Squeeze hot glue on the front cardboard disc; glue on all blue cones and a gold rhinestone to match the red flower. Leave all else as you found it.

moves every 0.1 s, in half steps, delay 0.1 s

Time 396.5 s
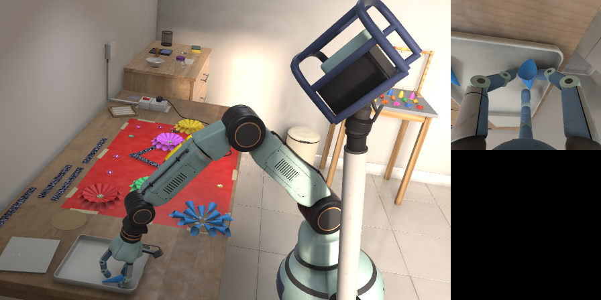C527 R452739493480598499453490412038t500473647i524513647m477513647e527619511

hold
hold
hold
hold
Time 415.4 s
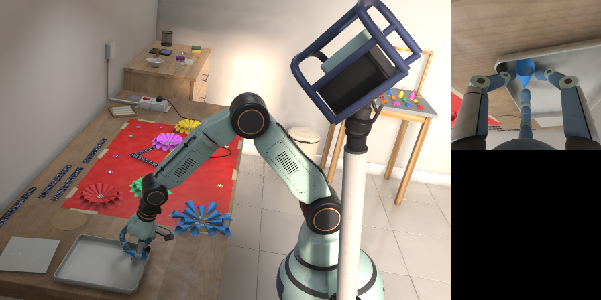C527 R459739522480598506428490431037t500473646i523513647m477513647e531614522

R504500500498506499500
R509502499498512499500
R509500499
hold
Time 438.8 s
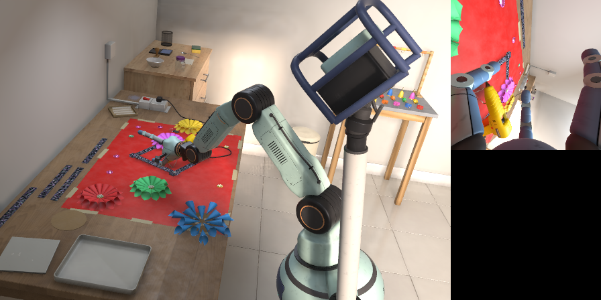C527 R459710649432526568496406533105t500444646i584548639m475514647e536625568

R607544577508518507500
R623544575496524509500
R624544567492524510500
R623542558492524510500
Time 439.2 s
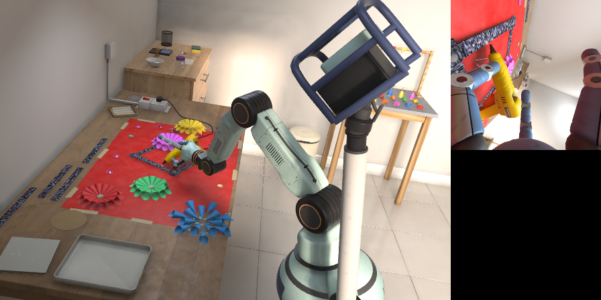C527 R483719665440519578505404527105t500444646i584548639m475514647e540632579

R614538550492522510500
R587528535494518509500
R555516520496512505500
R527508509
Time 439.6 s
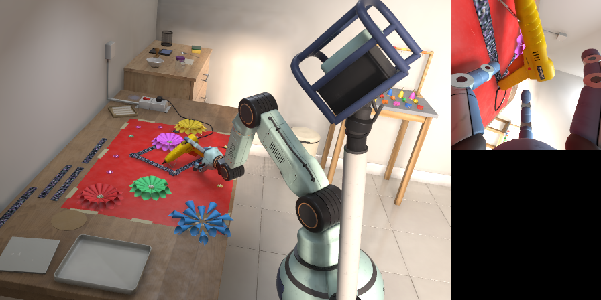C527 R505726674450519585515406530105t500444646i584548639m475514647e545635586

hold
hold
hold
hold
R495500507
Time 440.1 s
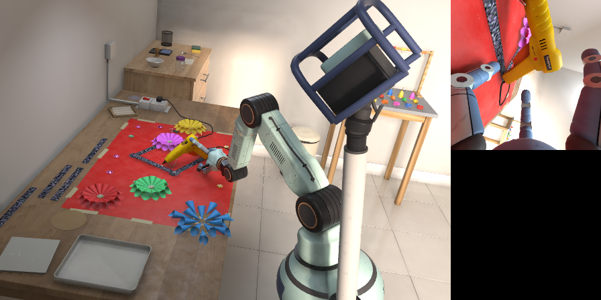C527 R507727675451520585516406531105t500444646i584548639m475514647e546635587

R489500517
R480502533500498500500
R473504545501496503500
R469504550
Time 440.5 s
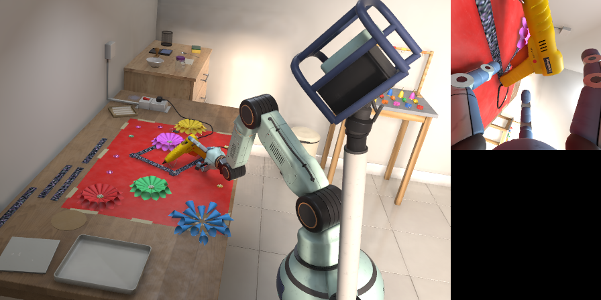C527 R504727680450519585516406530105t500444646i584548639m475514647e545638589

R470502548
R480500533
R491502518
R497500507
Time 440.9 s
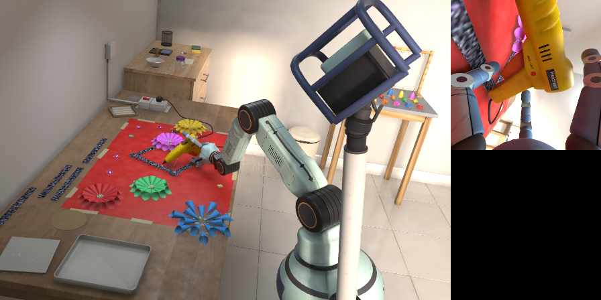C527 R498728689450518584516406530105t500444646i584548639m475514647e545643591

hold
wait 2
Rt500502500i482490508m504498500
hold
Rm504498500
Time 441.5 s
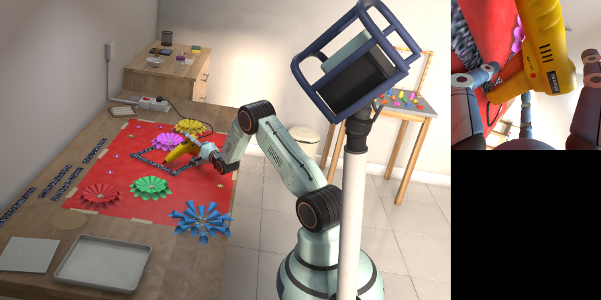C527 R498728690450518584516406530098t500445646i577544643m476514647e545643591

Ri492495502m504497500
Ri494497500m504497500
Rt500501500i495497500m504497500
Rt500503500i501500500m502499500
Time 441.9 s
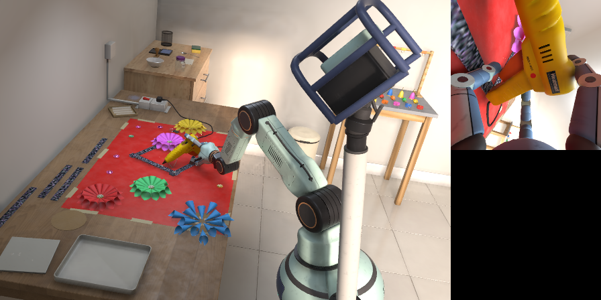C527 R498728690450518584516406530085t500446646i565538646m480511647e545643591

Rt500505500i501501501m500500499
Rt500505500m500500499
Rt500502500i495497501m504498498
Rt500504500i489493502m509494497
Rt500508500i485491503m513492495
Rt500509500i486492503
Rt500510499
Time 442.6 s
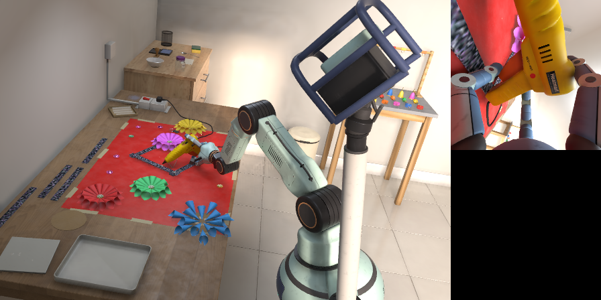C527 R498728690450518584516406530080t500449647i563537647m483511646e545643591

Rm510493495
Rt500509499
Rm509492495
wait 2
R500482500
R500456500
R504414495503496499500i489495502
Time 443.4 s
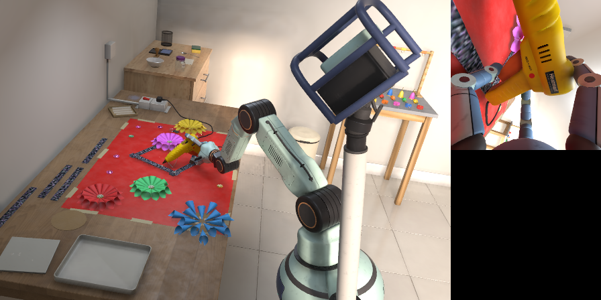C527 R498723690450518584516406530079t500448646i563536647m483509646e546639590

R512388481507492494500
R520382454519478486500
R523396425527464476500
R519422398530452473500m508493496
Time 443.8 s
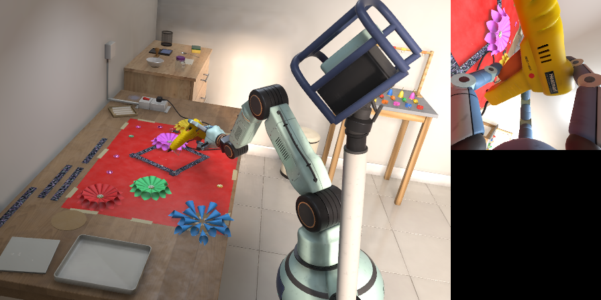C527 R502700680439515578501402520079t500448646i562536647m483509646e554620580

R514448379531444471500
R511472371527442474500
R510484366525442480500
R514492363521444485500
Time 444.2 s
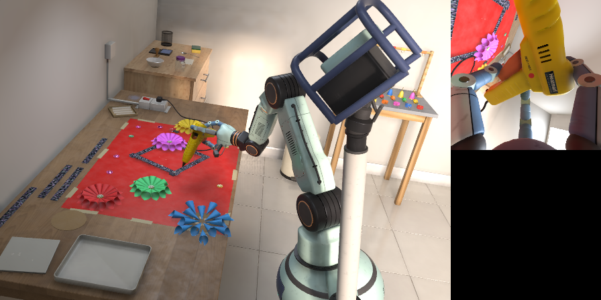C527 R504691651415515550479402494079t500448646i562536647m483509646e562609572

R517498365518446488500
R521498362516448491500i491494502m507493496
R524496363515448495500
R527494367518448498500
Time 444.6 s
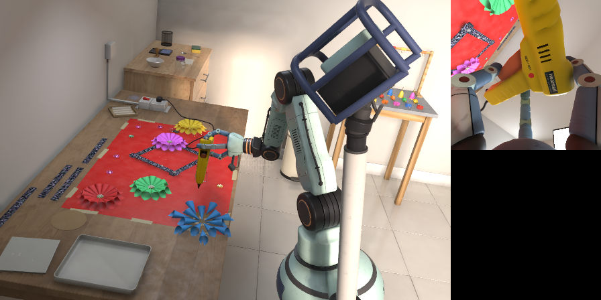C527 R508691621403517518478406473079t500448646i562535647m483508646e567604567

R530494372518450503500
R525510398523460507500
R517530436524472510500
R508542469515484506500
